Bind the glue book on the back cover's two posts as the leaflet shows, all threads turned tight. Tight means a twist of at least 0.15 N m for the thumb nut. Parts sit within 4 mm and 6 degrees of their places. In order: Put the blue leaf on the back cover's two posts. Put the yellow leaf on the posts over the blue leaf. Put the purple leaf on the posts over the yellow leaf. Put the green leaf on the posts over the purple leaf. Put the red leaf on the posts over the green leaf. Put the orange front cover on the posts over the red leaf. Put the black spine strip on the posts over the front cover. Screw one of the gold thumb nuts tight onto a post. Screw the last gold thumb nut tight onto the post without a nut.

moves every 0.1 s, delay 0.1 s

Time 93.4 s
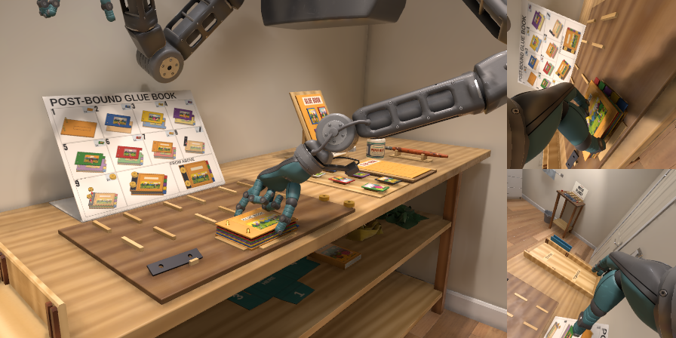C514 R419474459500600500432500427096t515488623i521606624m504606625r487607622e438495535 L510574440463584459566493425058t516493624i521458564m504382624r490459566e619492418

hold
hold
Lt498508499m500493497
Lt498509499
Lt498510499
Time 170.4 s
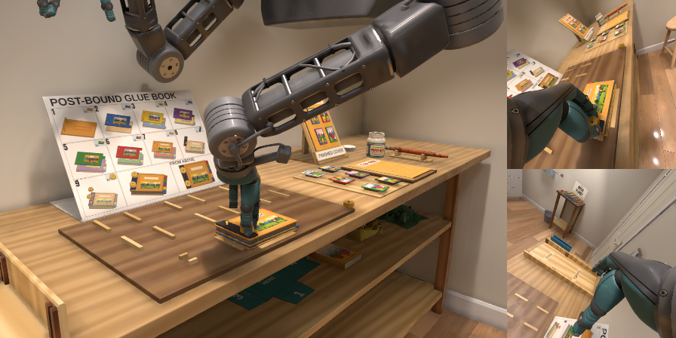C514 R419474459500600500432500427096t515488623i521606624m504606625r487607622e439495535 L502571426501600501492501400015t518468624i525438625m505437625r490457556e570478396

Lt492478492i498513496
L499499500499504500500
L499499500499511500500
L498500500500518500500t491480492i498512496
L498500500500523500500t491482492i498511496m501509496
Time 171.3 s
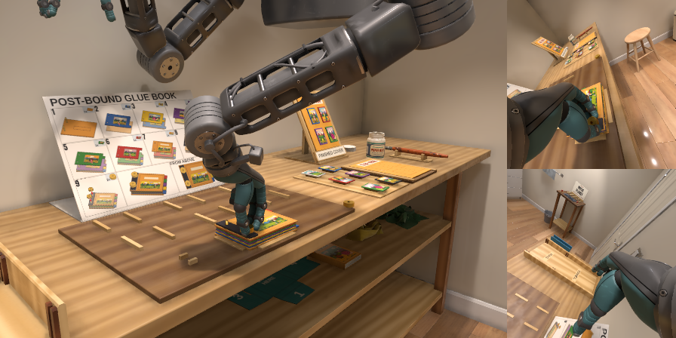C514 R419474459500600500432500427096t515488623i521606624m504606625r487607622e439495535 L502571425501600500455501411015t518468624i525440624m506436625r490457556e561478399

Lt489478491i498510497m500512495
Lt489480491
Lt489481492i498508497
Lt489482493m501510496
hold
Lt490483493i499507498
Lm500509496
Lt490483493i499506498
L499500500500500500500m500510496
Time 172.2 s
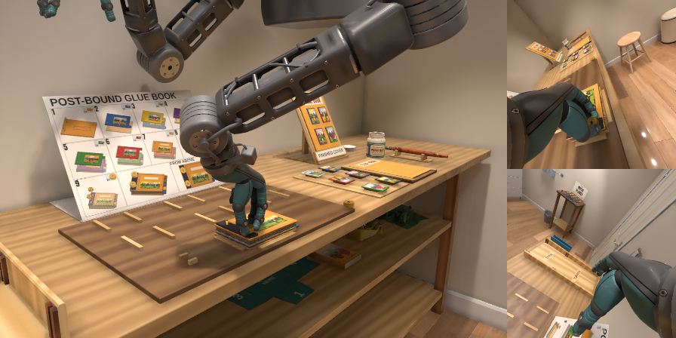C514 R419474459500600500432500427096t515488623i521606624m504606625r487607622e439495535 L502571425501600500451501413014t518467623i525440625m506435625r490457556e560478399

hold
hold
hold
L499500500500500500500
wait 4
Lt494491497i499503499m501506498
Lt499499500i500501500m500501500
Lt500502500i500498500m500498500
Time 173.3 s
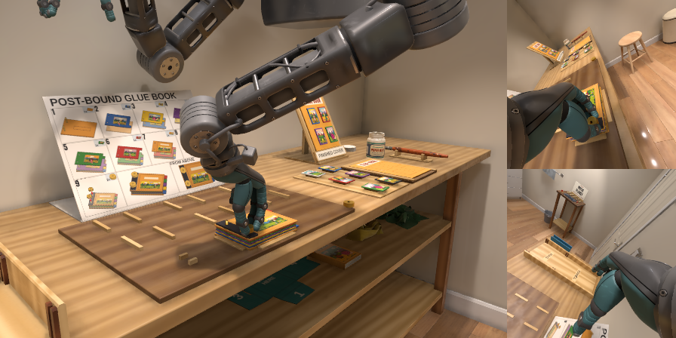C514 R419474459500600500432500427096t515488623i521606624m504606625r487607622e439495535 L502571425501600500452501413015t519467624i525439625m506435625r490457556e560478399

L500500500t499504500i500496500m500496500
Lt497510500i500489500m500491500r500501502
Lt496511501i500488500m500491500r500501505
Lt497508501i499492500m500496500r500503506
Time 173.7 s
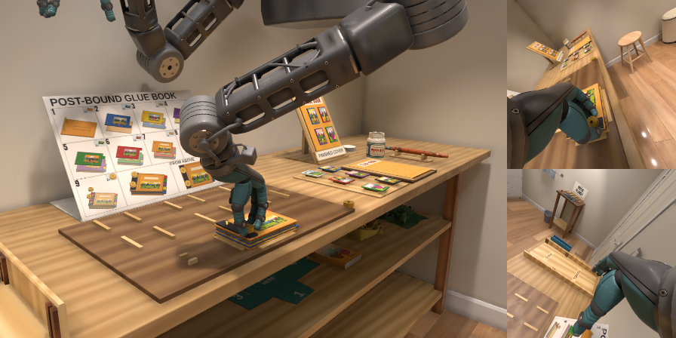C514 R419474459500600500432500427096t515488623i521606624m504606625r487607622e439495535 L502571425501600500451501413029t518474624i525432625m506428625r490458557e560478399

Lt498503500m501501500r500502506
Li499500500r500501505
hold
Lr500500502
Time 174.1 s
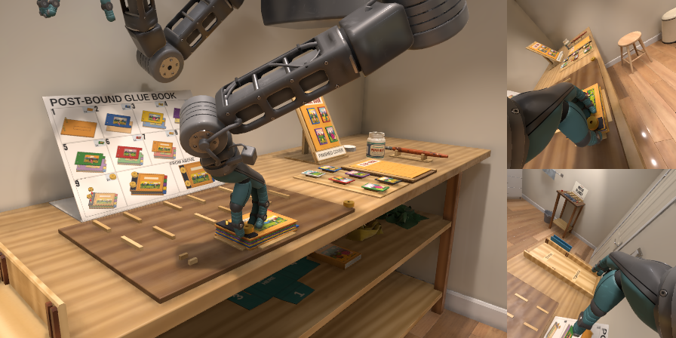C514 R419474459500600500432500427096t515488623i521606624m504606625r487607622e439495535 L502571425501600500451501413037t515479624i524427625m507427625r490460564e560478399

Lr500500501
hold
L500499500
L501489502500501500500
L503479506
L517478518
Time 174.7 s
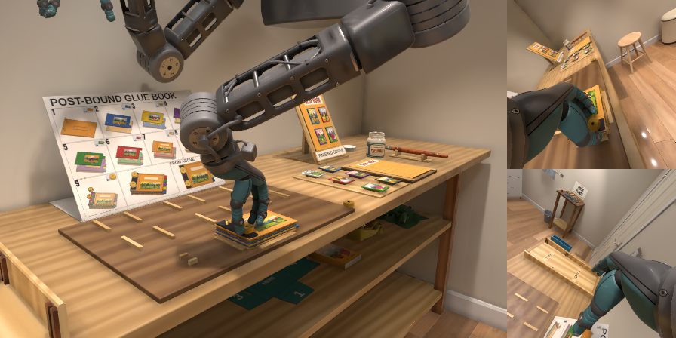C514 R419474459500600500432500427096t515488623i521606624m504606625r487607622e439495535 L502568426501600500450501413037t515479624i524427625m507427625r490460566e560477399

L535485531
L548493541e535496489
L550496543e533497492
L549498544e531499495
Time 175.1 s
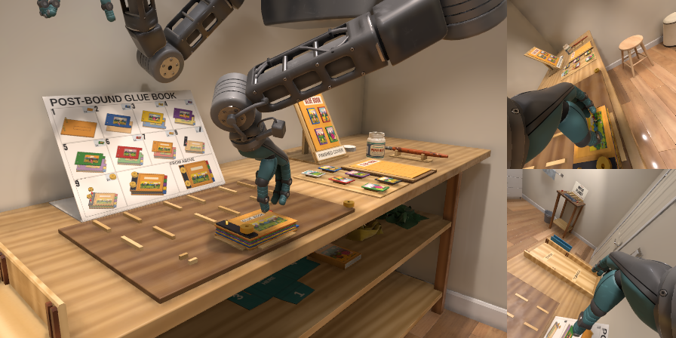C514 R419474459500600500432500427096t515488623i521606624m504606625r487607622e439495535 L518562441501600500450501413037t515479624i524427625m507427625r490460566e574474394

L549500544e529502498
L550502544
L549503543500500500500
L549505543
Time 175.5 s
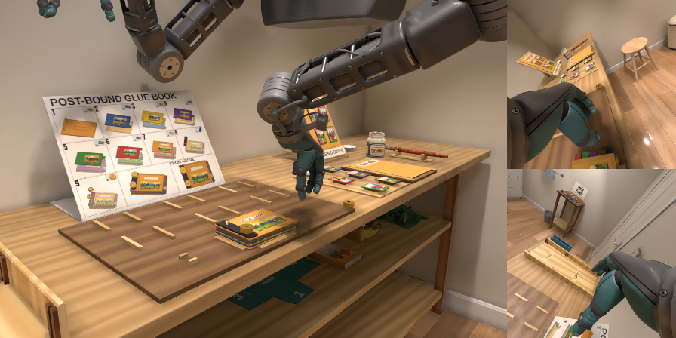C514 R419474459500600500432500427096t515488623i521606624m504606625r487607622e439495535 L535562457501600500450501413037t515479624i524427625m507427625r490460566e582475394

L549507543
L547510541
L543513538
L532515529e507511508
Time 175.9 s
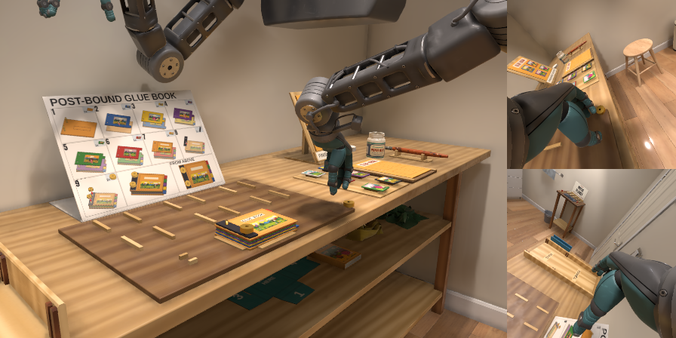C514 R419474459500600500432500427096t515488623i521606624m504606625r487607622e439495535 L556566476501600500450501413037t515479624i524427625m507427625r490460566e593481398

L520515518
L508511507
hold
hold
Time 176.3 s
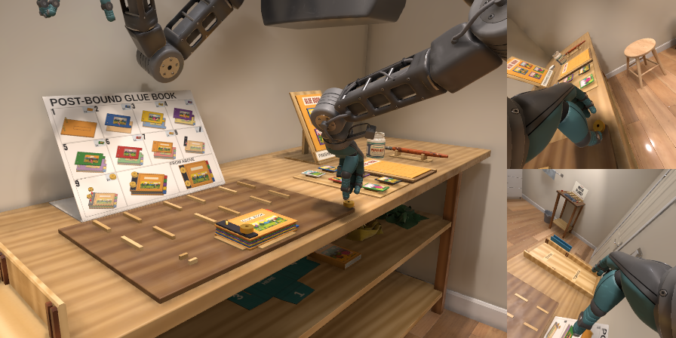C514 R419474459500600500432500427096t515488623i521606624m504606625r487607622e439495535 L561570481501600501450501413037t515479624i524427625m507427625r490460566e593483399

L500500499
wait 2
L500507500500491500500
L500513499500484501500
L501516499500486500500
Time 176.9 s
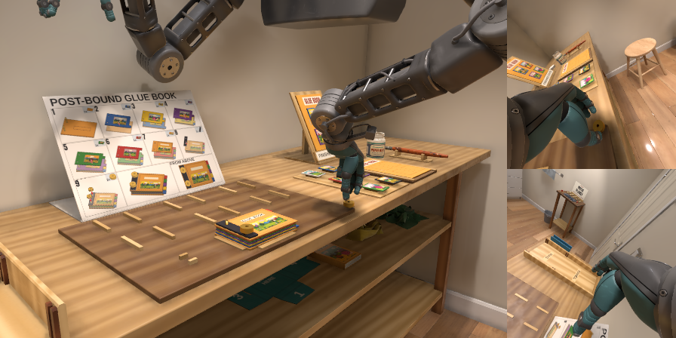C514 R419474459500600500432500427096t515488623i521606624m504606625r487607622e439495535 L561572481501600501457501410037t515479624i524427625m507427625r490460566e596483400

L500513500500493500500
L498508501
hold
hold
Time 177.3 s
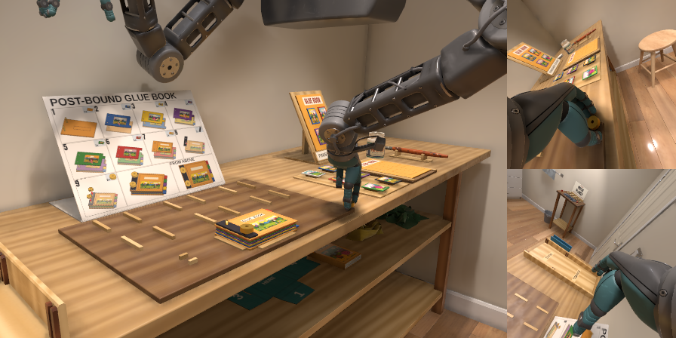C514 R419474459500600500432500427096t515488623i521606624m504606625r487607622e439495535 L561576481501600500466501406037t515479624i524427625m507427625r490460566e598484401

hold
Lt500495500i500505500m500505500
Lt500490500i500511500
Lm500505500
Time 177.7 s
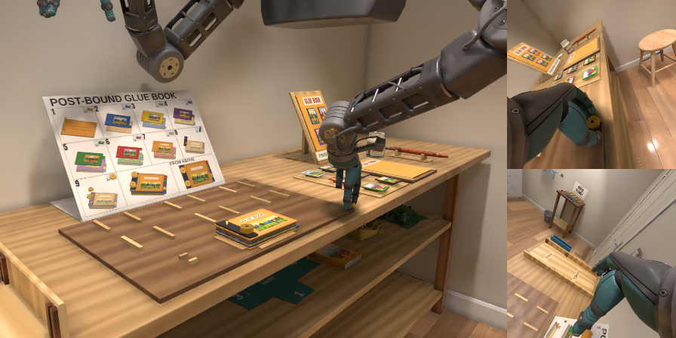C514 R419474459500600500432500427096t515488623i521606624m504606625r487607622e439495535 L561576481501600500466501406028t515474624i524432625m507431625r490460566e598484401

Lt500497500i500505500m500505500
Lt500498500i500502500m500505500
Lm500502499
Lt500495499i499503499r500500497
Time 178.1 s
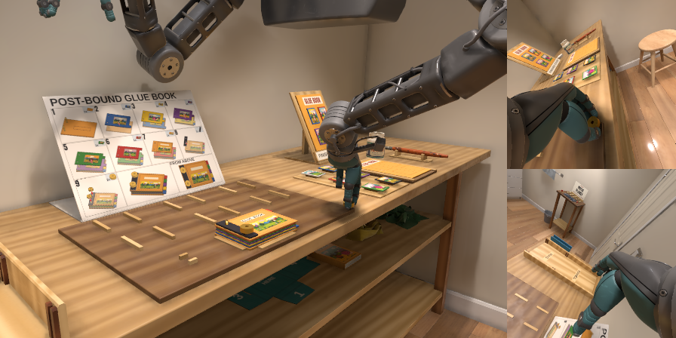C514 R419474459500600500432500427096t515488623i521606624m504606625r487607622e439495535 L561576481501600500466501406020t515471624i524437625m507435626r490460566e598484401

Lt500494498
Lt500492498i499504499m499503499r500500497
Lt501492498i499505499m499505499r500500497
Lt501491498i499506499
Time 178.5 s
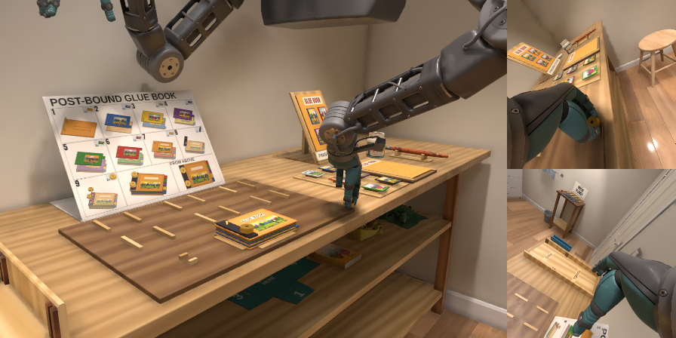C514 R419474459500600500432500427096t515488623i521606624m504606625r487607622e439495535 L561576481501600500466501406018t515469624i523437625m506435625r490460562e598484401

Lr500500497
Lr500499497
hold
L498494499500498500500
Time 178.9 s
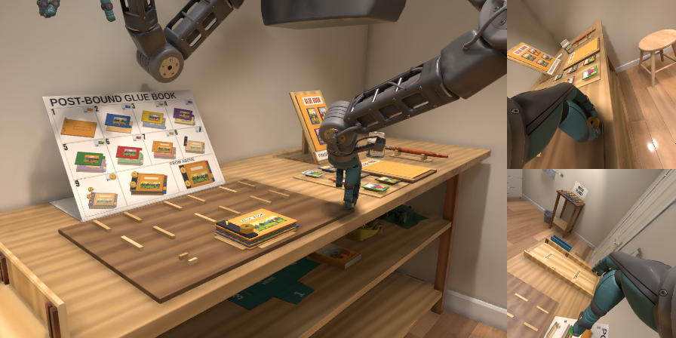C514 R419474459500600500432500427096t515488623i521606624m504606625r487607622e439495535 L561576481501600500466501406018t515469624i523438626m506435625r490459559e598484401

L495482497500494500500r500499498
L486476491500484500500
L474479483500468500500
L466485479500456500500r500499499
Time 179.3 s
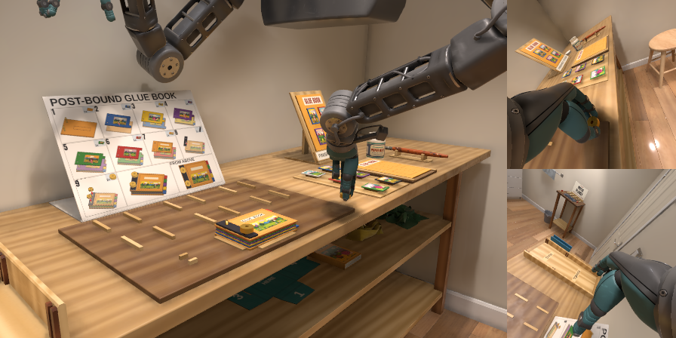C514 R419474459500600500432500427096t515488623i521606624m504606625r487607622e439495535 L555569478501600500487501401018t515469624i523438626m506435625r490458556e603479399

L466490479500452500500t500489497i500506498m500505498
L469493481501452501500t500488497i499507498m500506498
L471495482500451501500t501487497
L473496483500451500500
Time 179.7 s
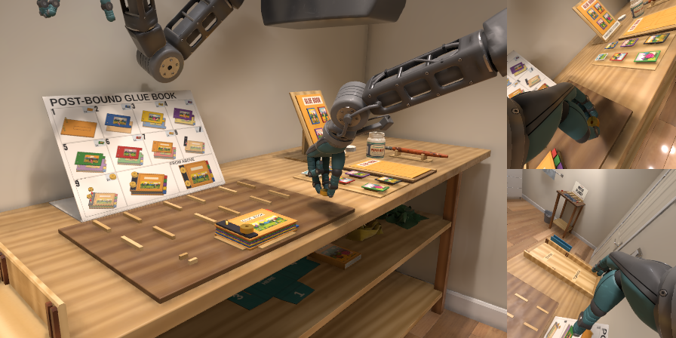C514 R419474459500600500432500427096t515488623i521606624m504606625r487607622e439495535 L543566469501600501551500414017t515469624i524438625m506435625r490457556e616476402

L473497485500451500500t501488497i499506498
L473498486500451501500t501490497m500505498
L474498486500450501500t500492497i500505498m500504498
L475498486500450501500t500493498i500504499
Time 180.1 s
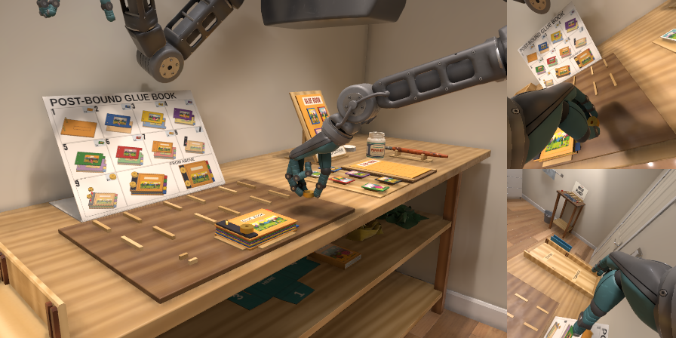C514 R419474459500600500432500427096t515488623i521606624m504606625r487607622e439495535 L532564463501600502593499463018t515470624i524439625m506435625r490457556e625482412

L475498485499450501500m500503499
L474498485499450500500t501488497i499505499m500505499e503537548
L474499485499450500500t501487496i499506498m500506498e494539551
L474499484499450500500t501487496i498507498m500507498e485540555
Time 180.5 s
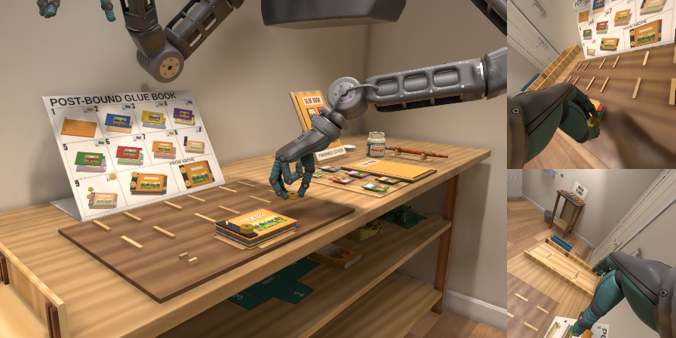C514 R419474459500600500432500427096t515488623i521606624m504606625r487607622e439495535 L522564457501600502596499529017t515469624i524438626m506435626r490457556e627495430

L475499485499451500500t501488497e477540560
L474500485499451500500t501489497i499506498e467539561
L472500484500450500500e456535560
L471500484500450500500t501490497m500505498e446530557
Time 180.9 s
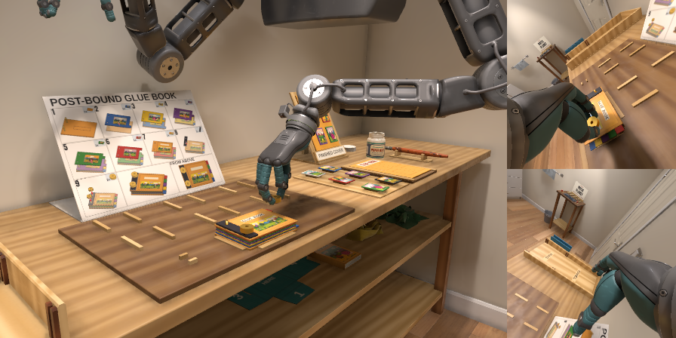C514 R419474459500600500432500427096t515488623i521606624m504606625r487607622e439495535 L511564450499600501557499582017t515469624i524439625m506435626r490457556e615510453

L470500483500450499500t501491498i499505499e437523552
L467501481499451499500i499504499
L463501479499451499500e421508535
L464502480500458500500t501492498m500504499e426502514
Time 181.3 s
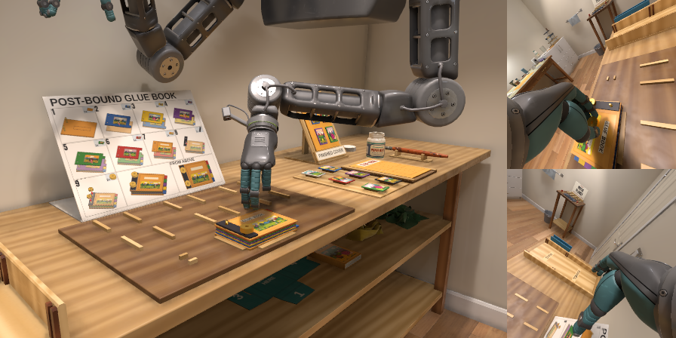C514 R419474459500600500432500427096t515488623i521606624m504606625r487607622e439495535 L499565442499600500492500600018t515470624i524439626m506436625r490457556e588517470

L470503484500470500500e443499495
L482504489499484499500t501493498i499503499m500503499r500500501e466498489
L492503495499493499500t501494499e485499494
Lt500495499i500502499m500502499r500501502e496499498
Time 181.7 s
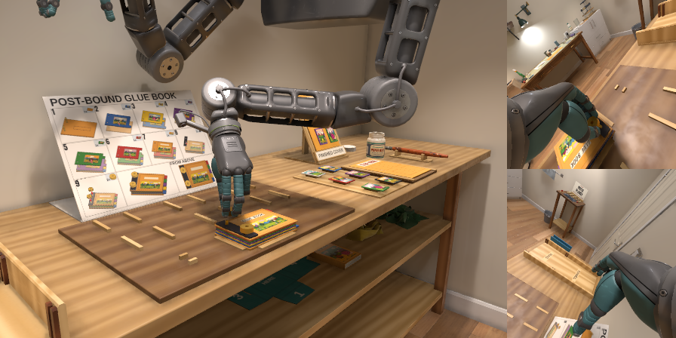C514 R419474459500600500432500427096t515488623i521606624m504606625r487607622e439495535 L490566436499600499463501593018t515470624i524438626m506435626r490457557e571516468

Lt500496499r500501502
Lr500501503
Lt500494498
L500503500501501500500t500493498i499503499m500503499r500500501
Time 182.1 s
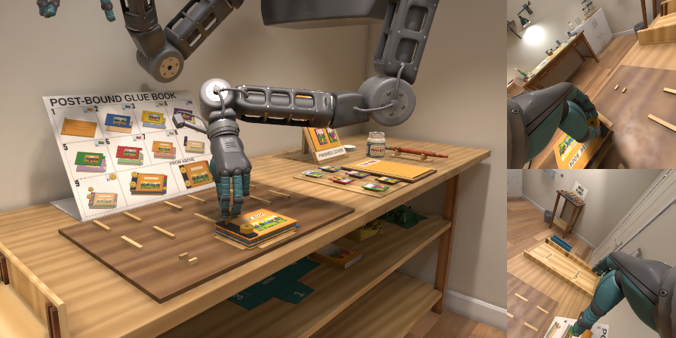C514 R419474459500600500432500427096t515488623i521606624m504606625r487607622e439495535 L490566436499600499463501593019t515470624i524438625m506435626r490458559e571516468

L499506500502501500500t501492498i499504499m500504499r500500499e499500493
L499506500t501491498i499505499m500505498r500499498e499500490
L499504499t501490498r500499498e499500489
L500503500r500499498e499500491
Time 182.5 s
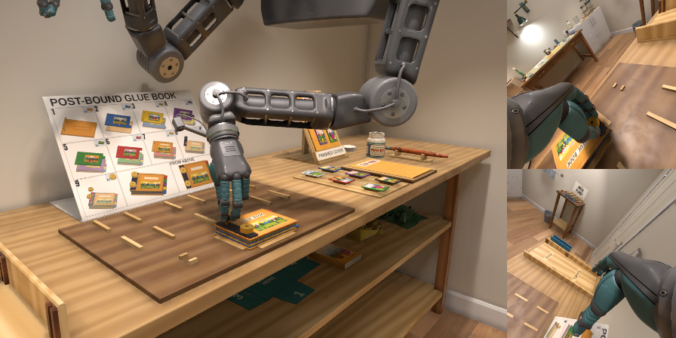C514 R419474459500600500432500427096t515488623i521606624m504606625r487607622e439495535 L490568436499600501464499593018t515470624i524439625m506435625r490458558e571516465

L500503500t501491498r500499498e500500491
L500503500t501493498i499504499m500504499e499500491
Lt500494498m500503499e499500491
Lt500495499i499503499r500501501
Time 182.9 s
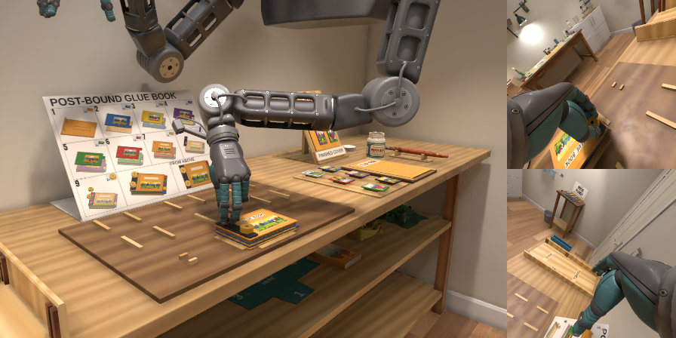C514 R419474459500600500432500427096t515488623i521606624m504606625r487607622e439495535 L490569436499600501464499593018t515470624i524438626m506435626r490457556e571516461

Lt500495499r500501502
Lr500501503
L500500500m500503499
Lr500501502
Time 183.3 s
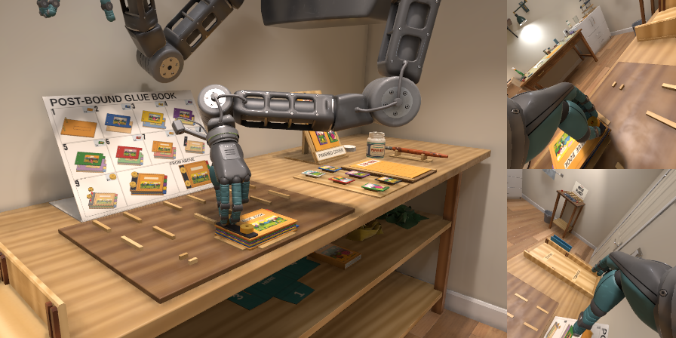C514 R419474459500600500432500427096t515488623i521606624m504606625r487607622e439495535 L490570436499600501464499593018t515470624i524438626m506435626r490458559e571516461

L500500501500505500500
L500500501499514500500
L500500501499527500500
L499499501499542501500e535499467
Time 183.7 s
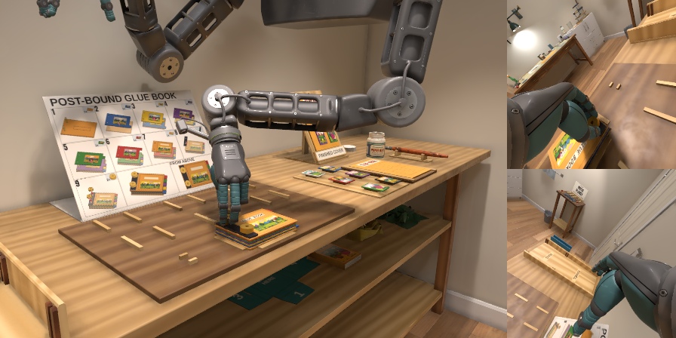C514 R419474459500600500432500427096t515488623i521606624m504606625r487607622e439495535 L490570436500600500481500598018t515470624i524438626m506435626r490459560e575517458

L499499501500553501500
L500499501500558501500e543487447
L500499501500559501500
L500499500500560501500
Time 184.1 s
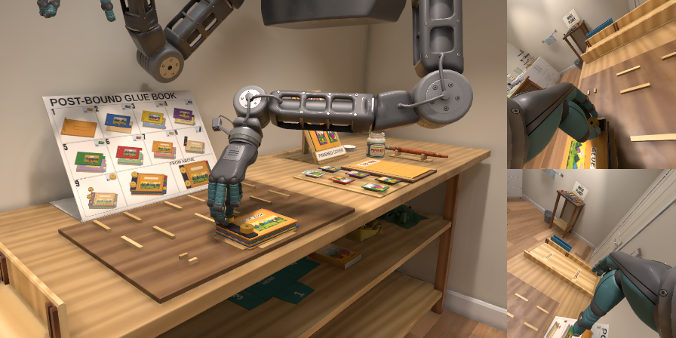C514 R419474459500600500432500427096t515488623i521606624m504606625r487607622e439495535 L490570437500600500555500584018t516470624i523438625m506435626r490459560e592512439

L500500500500560500500t499494498e522469439
L500500500500560500500r500500499
L500500500500558500500
L500500500501553501500t500491498i500503499m500504499r500499498e488458447
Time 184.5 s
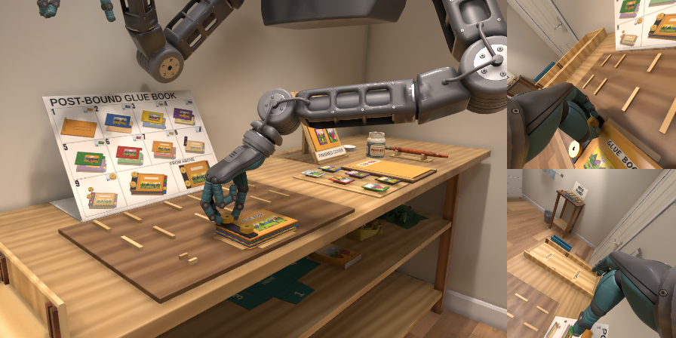C514 R419474459500600500432500427096t515488623i521606624m504606625r487607622e439495535 L491570438501600500599499517018t515470624i523439625m506435625r490459559e598499416

L500500499501549500500t500489497i500505499m500505498
L500500498501543500500t501488497r500499498
L499500499501538500500i499504499r500499498
L500500498500535500500t500490498i499503499
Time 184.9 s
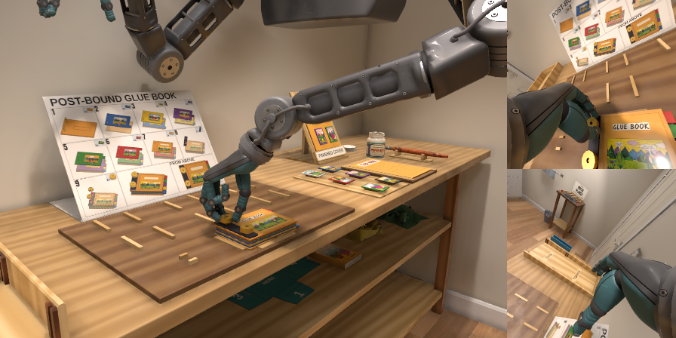C514 R419474459500600500432500427096t515488623i521606624m504606625r487607622e439495535 L492570437500600500593500464017t515469624i524440625m507436625r490458557e591487402

L499500498500535499500t500492498m500504499
L499500498500536499500i499503499
L499500498500537499500t499494498i500502499m500503499r500500501
L499500499501540500500t499496499r500501502
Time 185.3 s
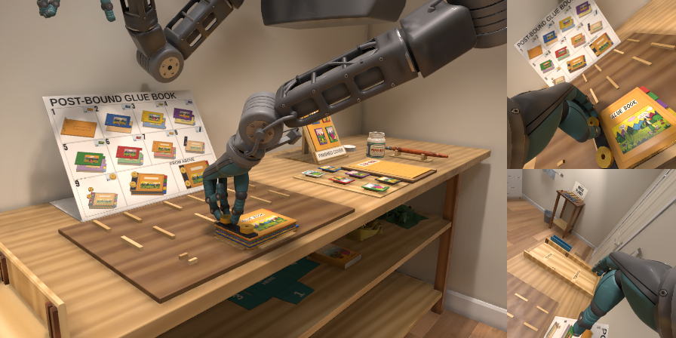C514 R419474459500600500432500427096t515488623i521606624m504606625r487607622e439495535 L492570436500600500561500421017t516469624i524439625m507435626r490457556e578477395

L498500499501548500500m500503499
L498500499500556500500t499494498i499503499m500504499r500501502
L498500499500560500500t499491497i499504499r499500500
L498500500499561499500m499505498r500499499e443497519
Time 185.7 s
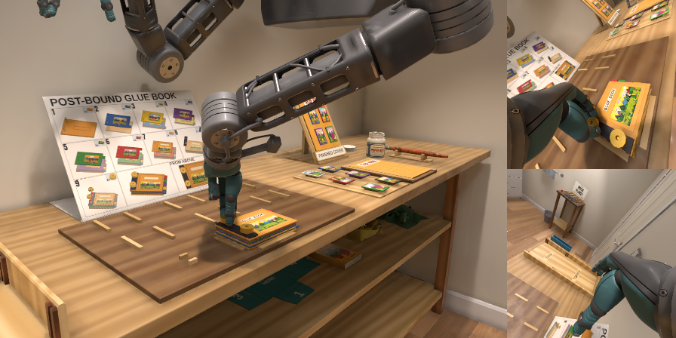C514 R419474459500600500432500427096t515488623i521606624m504606625r487607622e439495535 L492570435499600500495500400017t516469624i524439625m507435626r490458559e563479399

L498500500499561499500t499489497i499505499m499506498r500499498
L497499500499561499500t499487497i499506499
L498500501499560499500t499487496i499506498m500506498r500500499e454492525
L497500502499560500500t499488496r500500499
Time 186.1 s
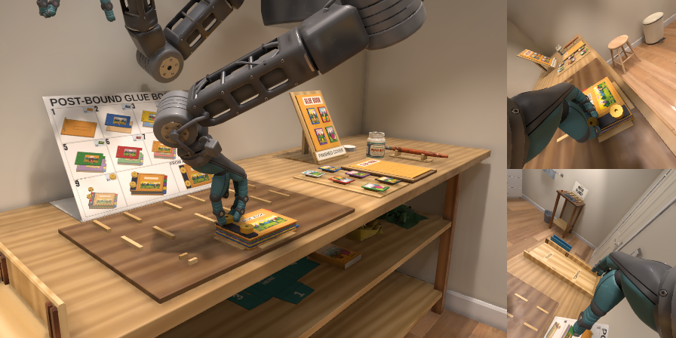C514 R419474459500600500432500427096t515488623i521606624m504606625r487607622e438495535 L492570435499600501430500429016t516469624i524439626m506436625r490457557e547478405

L498500502499559500500t499490498i499504499m500504499
L498500502499553499500t498492498i499503499e475490516
L499499502499541499500
L499500502499528499500t498493498i500502499m500503499
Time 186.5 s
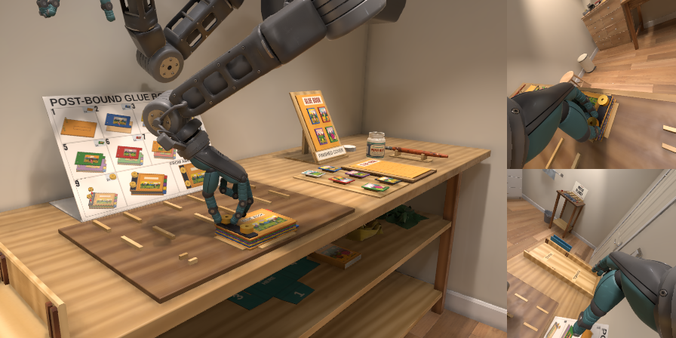C514 R419474459500600500432500427096t515488623i521606624m504606625r487607622e439495535 L491570435500600501400500502017t516469624i524439625m506436626r490457556e533473413

L500500502499514500500t498494498m500502499r500500501
Lt498495498i500501500
Lt498494498i499502500r500501502
Lt498491498i499503500m500503499
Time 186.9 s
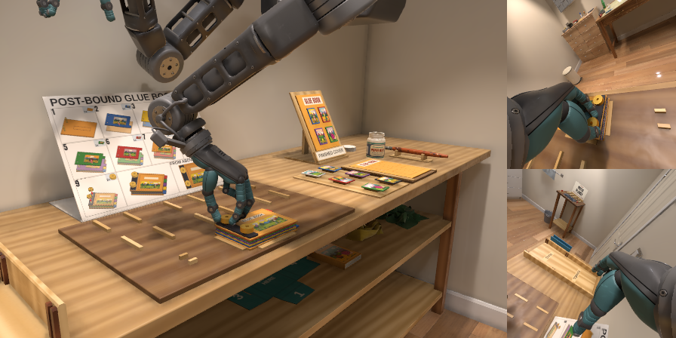C514 R419474459500600500432500427096t515488623i521606624m504606625r487607622e439495535 L491570435500600501401500515018t516470624i524439625m506436625r490457557e532472413

Lt499490498i499504499m500504499r500500501
Lt499496499i500501499m500502499r500499499
L500500503t500501500i500499500m500499500
L500499503500492500500t500503500i500497500m500497500
L499498502500483500500t500505500i500495500m500495500
L499497500500467500500t499508500i500490500m500494500r500502503
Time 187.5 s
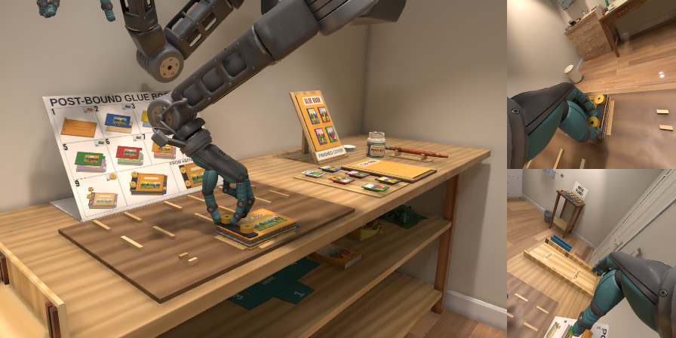C514 R419474459500600500432500427096t515488623i521606624m504606625r487607622e439495535 L491570435500600501400500504023t516473624i524436625m506433625r490457557e533473413

L500497500500454500500t499505500i500492500r500502506e516507489
L501498498500445500500i500495500r500502507
L501499499500442500500i500499500r500501505
L501500500501440500500r500500503e538508478
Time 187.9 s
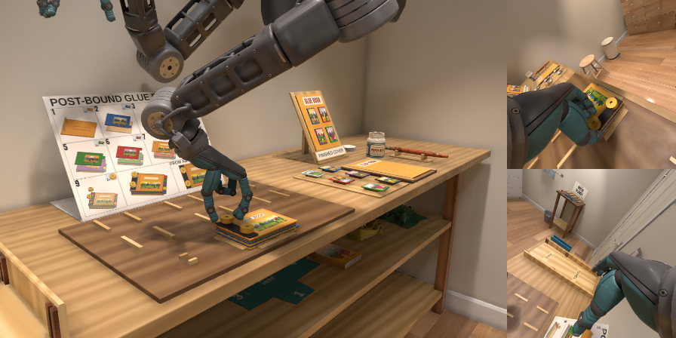C514 R419474459500600500432500427096t515488623i521606624m504606625r487607622e439495535 L491569435500600499421499438034t515478624i524428626m506429625r490460564e542476408

L501500500501440500500r500500502
L500500499500440500500
L501500500500441500500e552504480
L501500501501441500500
